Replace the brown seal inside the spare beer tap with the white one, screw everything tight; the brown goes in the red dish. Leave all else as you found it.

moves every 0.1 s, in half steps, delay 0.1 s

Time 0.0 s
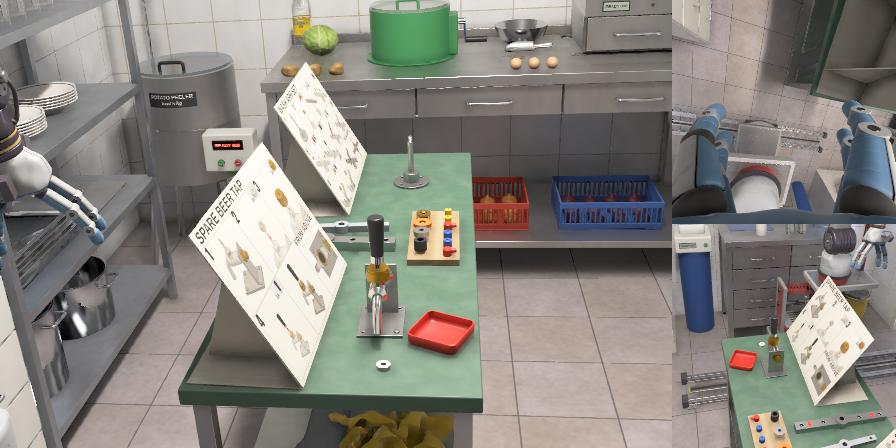C524 R389616516514597518598484511126t518426647i518574647m482574647r482426647e377516419

hold
R503498503500502500500t500504500i500496500m500496500r500504500
R509494510500506500500t500507500i500493500m500493500r500507500
R520488524502514502500t500510500i500490500m500490500r500510500
R531480538504524501500t500510500i500490500m500490500r500510500
R545472553506536501500t500509500i500489500m500489500r500511500
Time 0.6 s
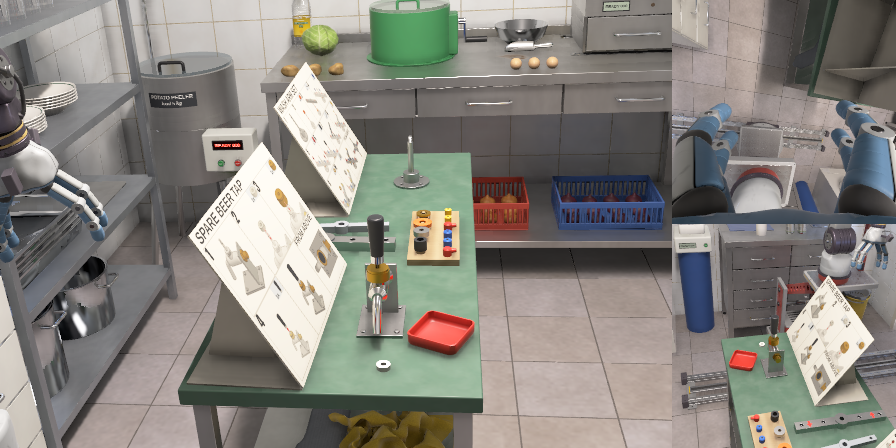C524 R393614521515597518599485501111t518436647i518563647m482563647r482437647e376515423

R562464566506544501500t500507500i500489500m500489500r500511500
R581460578508554500500t500505500i500489500m500489500r500511500
R600458586511562502500t500505500i500489500m500489500r500511500
R616464584511566502500t500506500i500489500m500489500r500511500
R627470578510566500500t500507500i500489500m500489500r500511500
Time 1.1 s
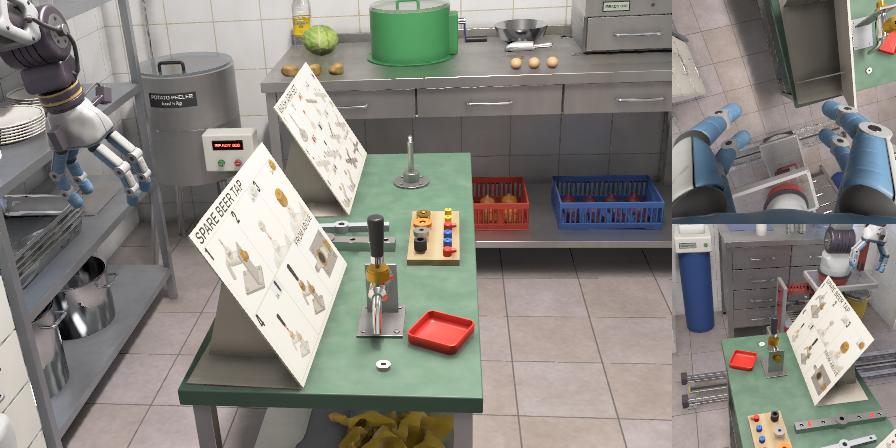C524 R415604540521596517588489454085t518446647i518547647m482547647r482453647e379514443

R633480570510566498500t500508500i500489500m500489500r500511500
R637488563510566498500t500509500i500489500m500489500r500511500
R643500553508566500500t500509500i500495500m500495500r500505500
R645510543508566498500t500509500i500495500m500495500r500505500
R647522532506564499500t500509500
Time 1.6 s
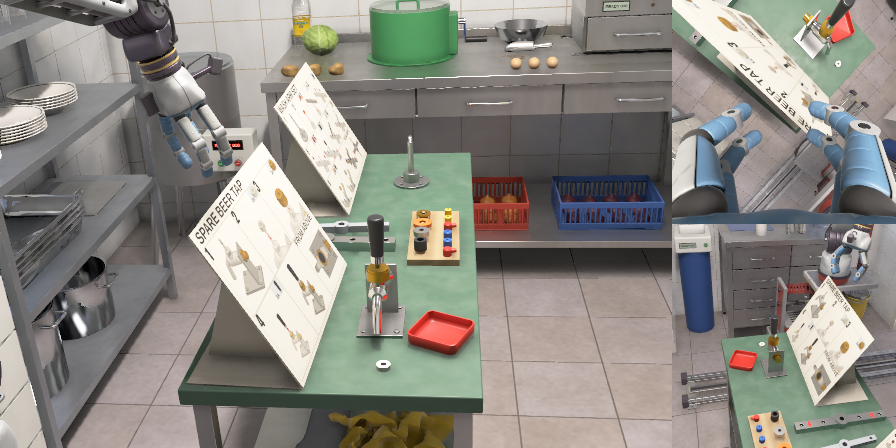C524 R451601555528596509547494412060t518459647i518535647m482535647r482464647e392519468

R647530522506562499500t500505500
R648540511505560497500t500505500
R644546502503558497500t500505499i500491498m500491498r500509498
R634550494503554497500t500502500i500500499m500500499r500500499
R618552487503548497500i500501500m500501500r500499500
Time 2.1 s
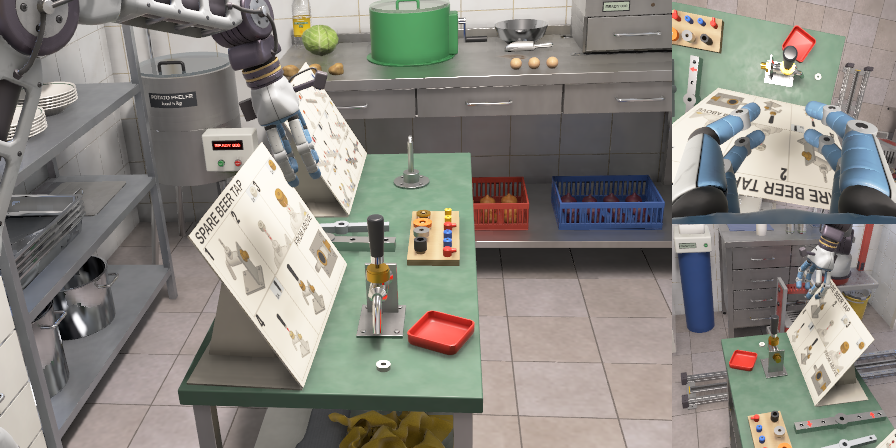C524 R487611557529596497496498400045t518468647i518529646m482529646r482471646e413532486

R597546484503540497500t500499500
R576538485502532498500
R554526486502522498500
R535518490502514498500
R518510496500508498500
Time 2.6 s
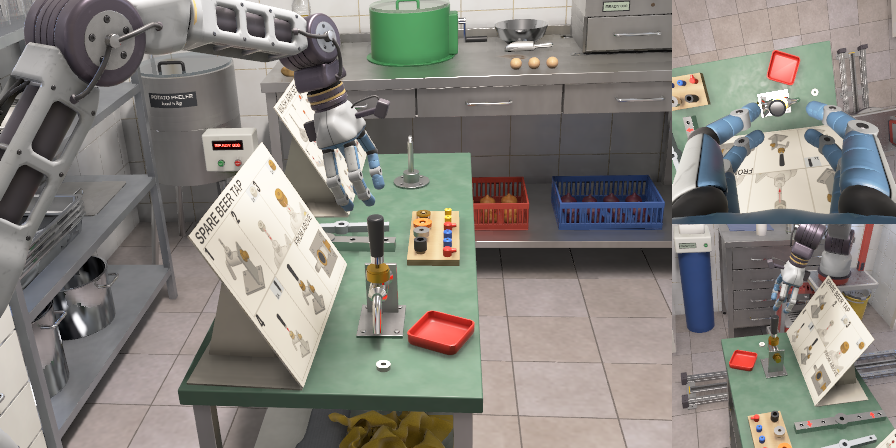C524 R506620553529595491471500404050t518467647i518533647m482533647r482467647e425541491

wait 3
R500500500
hold
hold
R503508503t500502500i500498500m500498500r500502500
R506518507t500506500i500494500m500494500r500506500
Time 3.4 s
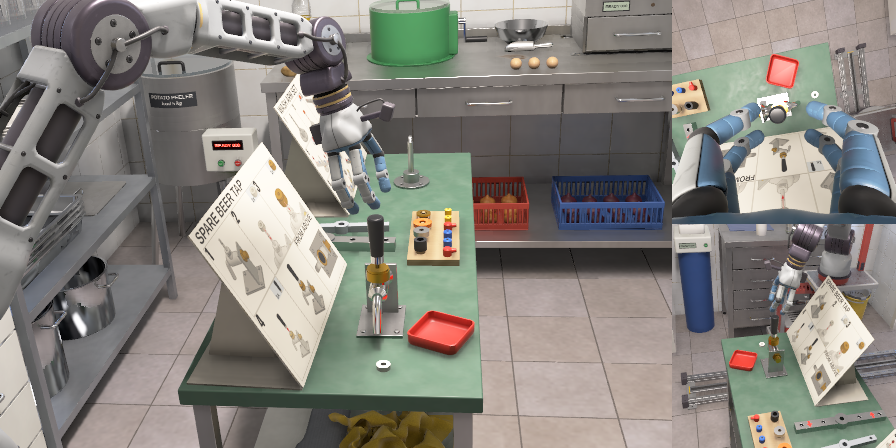C524 R506620553529595490469500405050t518467647i518533647m482533647r482467647e426542491

R509534510500502500500t500509500i500495500m500495500r500509500
R509544510t500505500i500495500m500495500r500505500
R506550507500502500500t500505500i500495500m500495500r500505500
R502546502t500503500i500495500m500495500r500504500
R500536500t500508498i500489497m500489497r500512497
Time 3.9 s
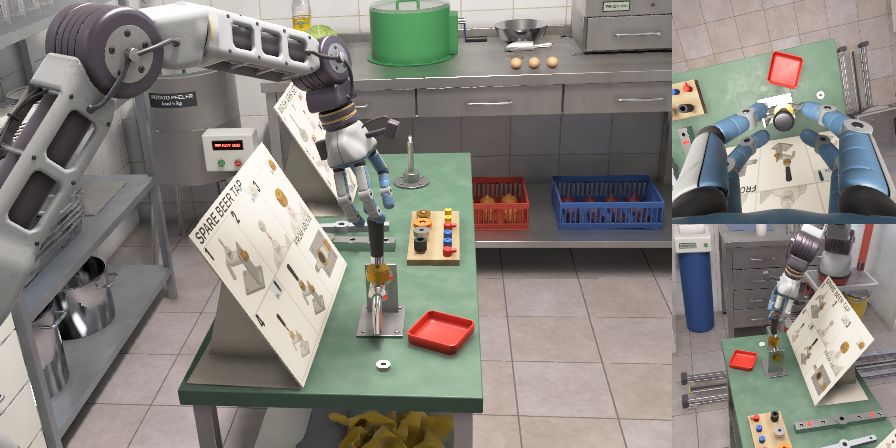C524 R508630555529595490468500405035t518475647i518526647m482526647r482475647e429546495

R500526500t500501500i500499500m500499500r500501500
R500514500i500499500m500499500r500499500
Rt500498501i500503501m500503501r500496501
hold
hold
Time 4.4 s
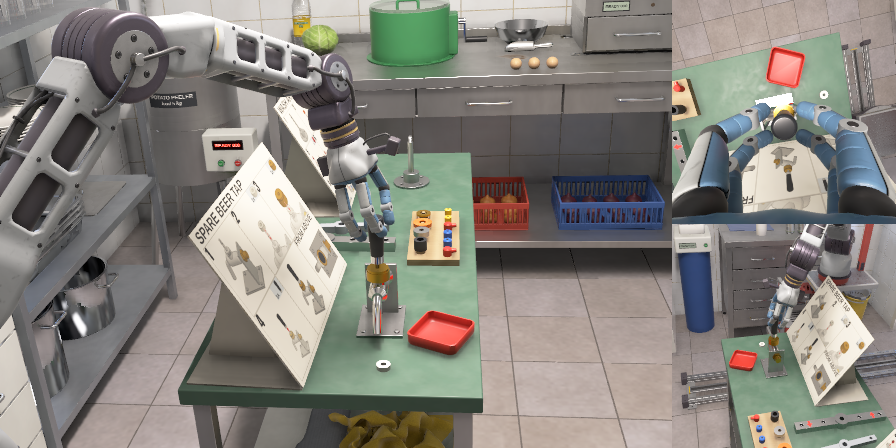C524 R508635555529595490468500405029t518478647i518523646m482523646r482478646e430547495

hold
Rt500503500i500497500m500497500r500503500
Rt500505500i500496500m500496500r500504500
Ri500496500m500496500r500504500
Rt500505500i500496500m500496500r500504500
R500500500502498500500t500505500i500496500m500496500r500504500
Rt500505500i500496500m500496500r500504500
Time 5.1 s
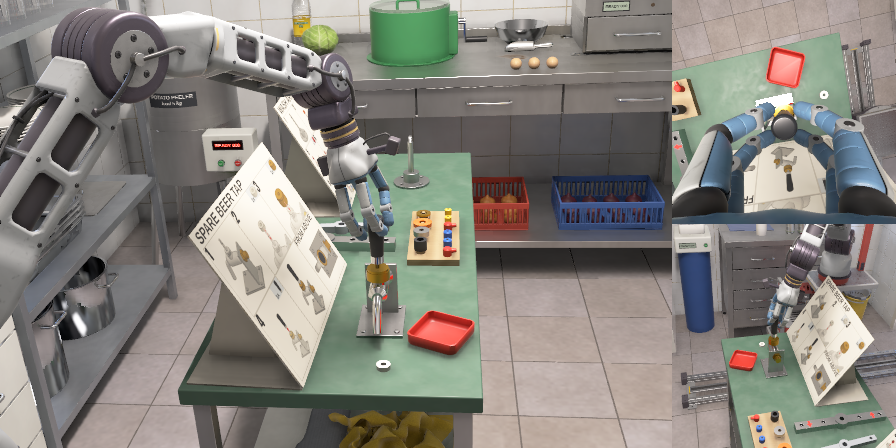C524 R508635555529595490468500405017t518485647i518517646m482517646r482483646e429547495

R500498498500498500500t500505500i500496500m500496500r500504500
Rt500505500i500496500m500496500r500504500
R500500500500492500500t500505500i500496500m500496500r500504500
R500502500500486500500t500499500i500496500m500496500r500504500
R500500498500476500500i500495500m500496500r500504500
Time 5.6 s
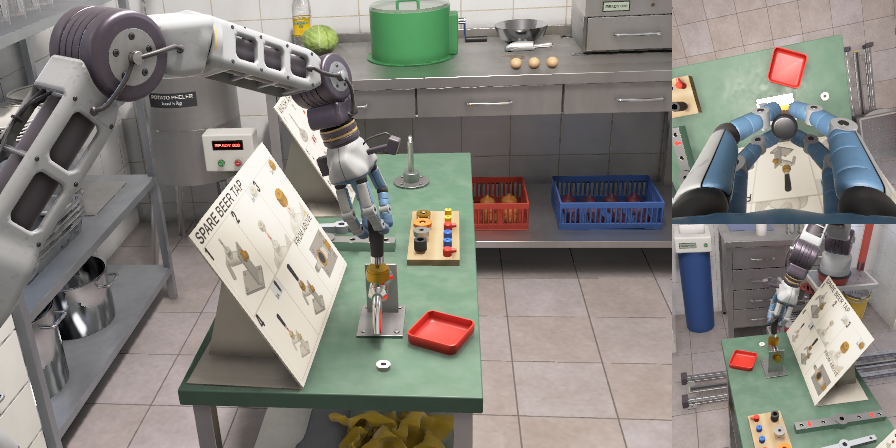C524 R508635555530595492474500403007t518490647i518513647m482512646r482488646e429546494

R500500498500464500500i500495500m500496500r500504500
R500498498500452500500i500501500m500495500r500505500
R500500498500442500500t500507497i500491496m500492496r500508496
R501500496501430504500t500519491i500474486m500477487r500524486
R503498497499422506500t500524488i500466480m500471481r500530481
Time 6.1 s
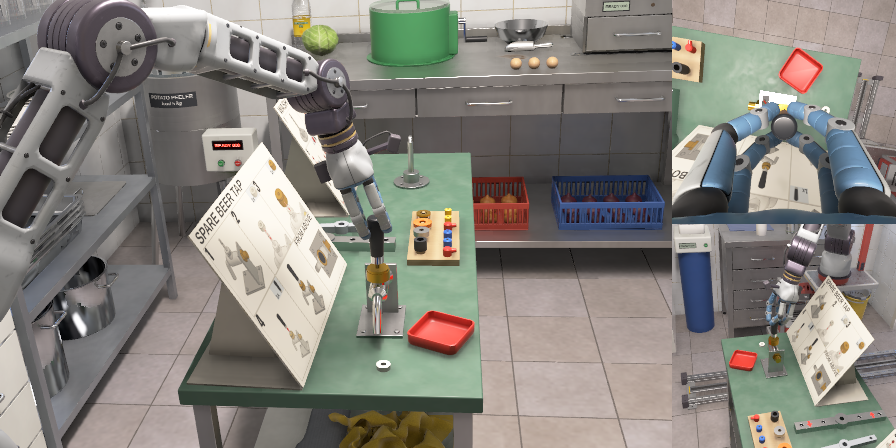C524 R508635555530595505518500402003t519491646i518510646m482506645r482494645e428542489

R504496499496414511500i500468481
R504494501491410516500t499521488i500466478m500471480r500531480
R506494501484404520500t498523485i500461472m500466475r500537474
R507494503478394519500t498523484i500459470m500464473r500539471
R503494505477386516500
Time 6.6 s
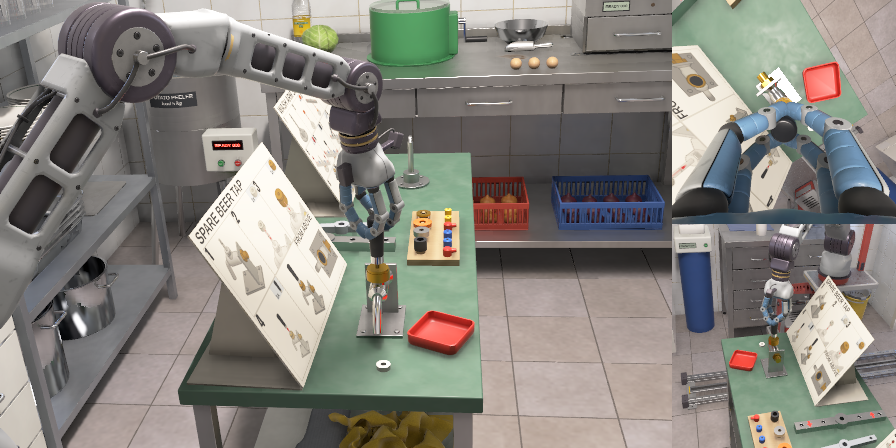C524 R509635555507599509584499446000t520499643i518507646m482503644r482494645e436548489

R501496506479382509500m500465473
R501496504486380503500
R500496502494380499500
R500496502500382500500
R498496502502382500500
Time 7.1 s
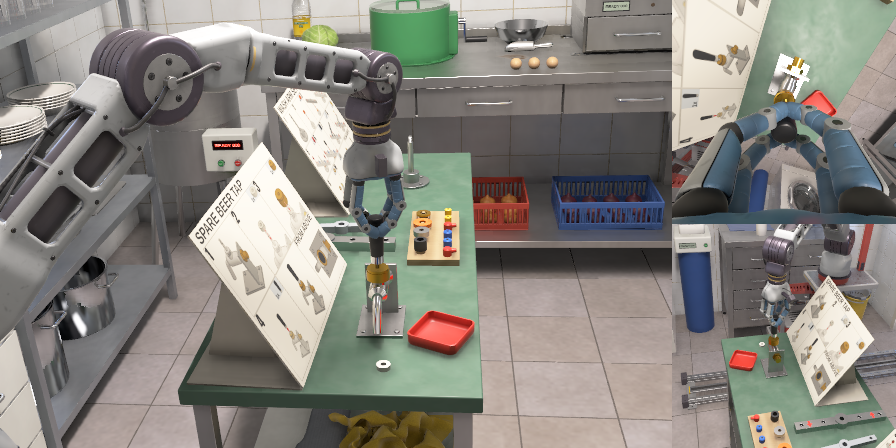C524 R509635555500600500589500545000t520499643i518507646m482503644r482494645e440554493

R498496502500382500500
R498496502500382500500
R500496502500382500500
R498496500502382500500
R498496500502382498500
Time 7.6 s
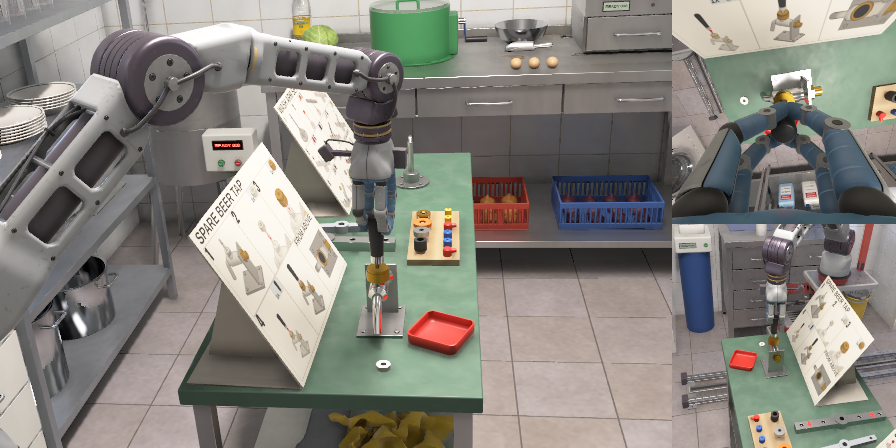C524 R509635555500600501506499600000t520498643i518507646m482503644r482494645e440554493

R498496502500382498500
R498496502500382500500
R498496500500382500500
R498496500502382500500
R498496500502382500500
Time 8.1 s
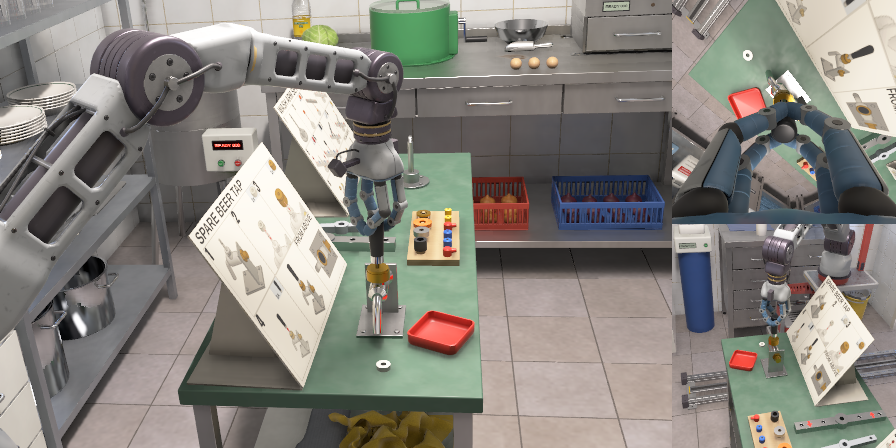C524 R509635555500600500417500556000t520498643i518507645m482503644r482494645e440554493

R498496500500382500500t499495504i500499501m500502502r500500501
R498496500500382500500t499497504i500497501m500501502r500502501
R498496500502394500500
R500500500502416500500t499507497i500485493m500487494r500515493
R500500500500446500500t499519488i500467479m500469480r500532480
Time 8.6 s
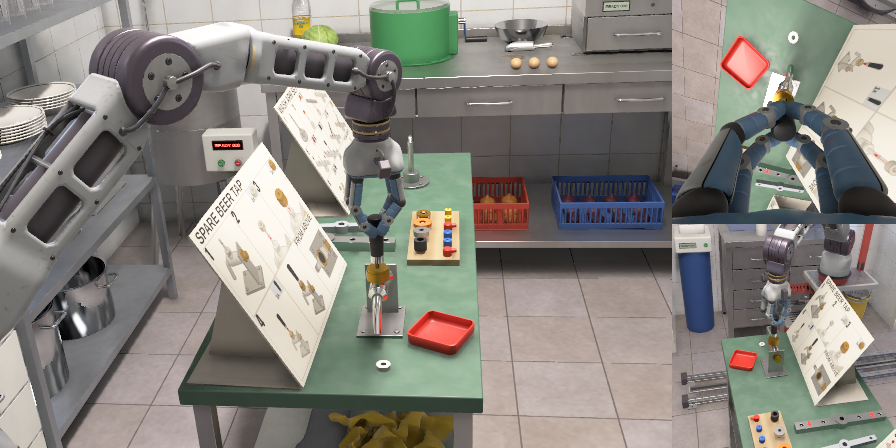C524 R509634555500600500406500466000t520496646i518508648m482505647r482492647e439554493

R500500500500474500500t499529479i500456464m500458466r500544465
Ri500456466r500543467
Rt498527481
Ri500457466m500460467
Rt498524484i500460470m500462471r500539471
Rt499511492i500476484m500479485r500523485
R500498500500506500500t499493500i500499497m500503498r500500497
R500498500500516500500t499485502i500510500m500514501r500489500
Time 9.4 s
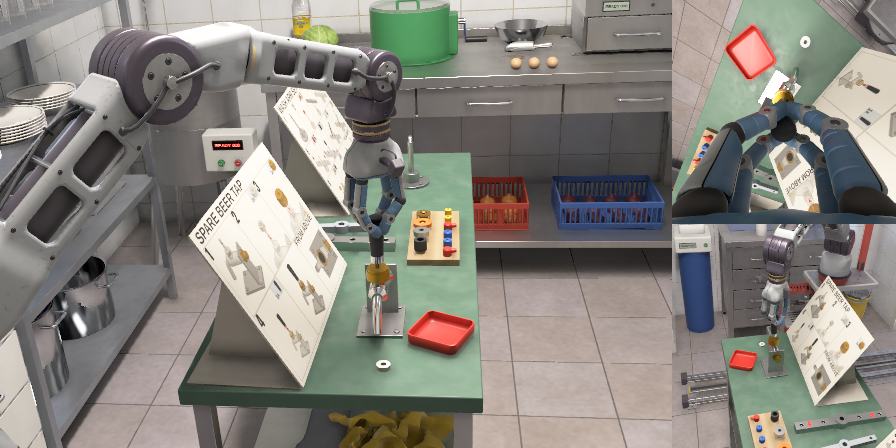C524 R509634555500600500410500456000t520497644i518507647m482504646r482494646e440554493

R500498502500534500500
R500498500500556500500t499489502i500511501m500512502r500490502
R500502500498578500500t500496501
R500500500498600500500t500499500i500502500m500502500
R500500500498614500500
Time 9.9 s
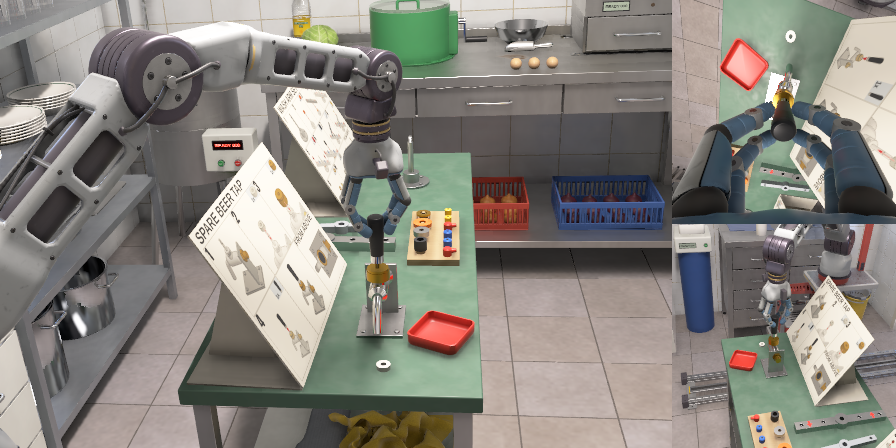C524 R509634555500600500400500501020t518482647i518518646m482518647r482483647e440554494

R500500500500622500500t500501500
R500502500500622498500
R500500500498622500500
R500500500498622500500
R500500500500622500500
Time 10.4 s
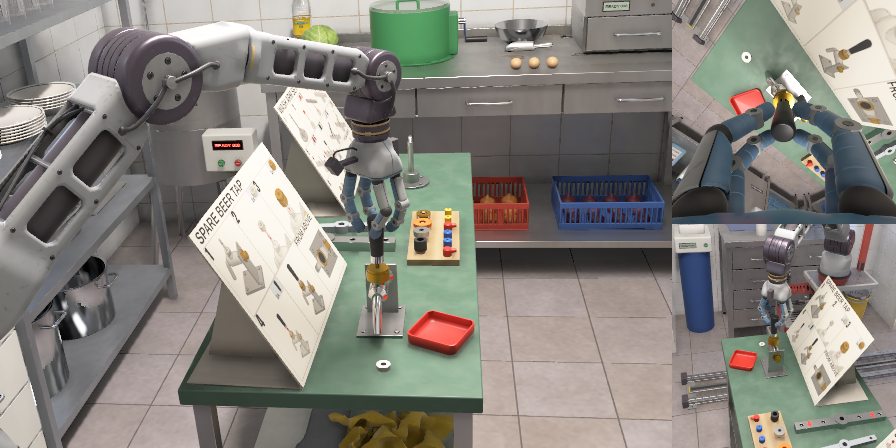C524 R509634555500600500453500588019t519483647i518518647m482518647r482482647e440554494

R498500500500622500500
R500500500500622500500
R502500500498622500500
R500500498498622500500
R500500500500622500500
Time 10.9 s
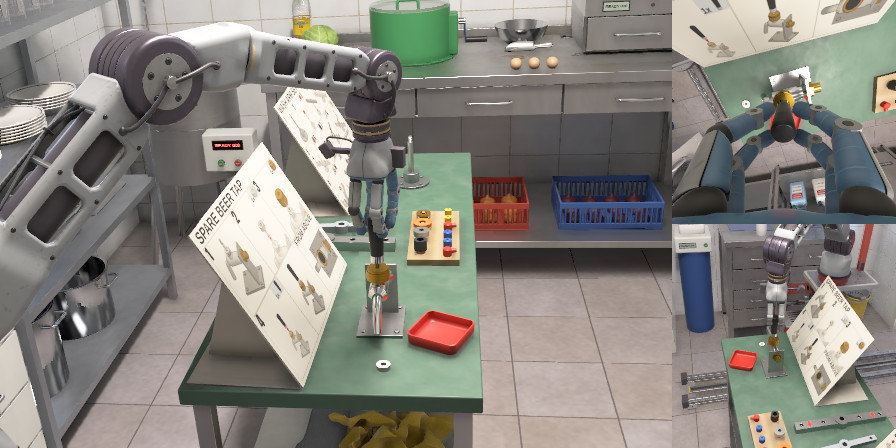C524 R509634555500600500556500583019t519483647i518518647m482518647r482482647e440554494

R500500500500622498500
R500500500498620500500
R500500500498620500500
R500500500500622500500
R500500500500622498500
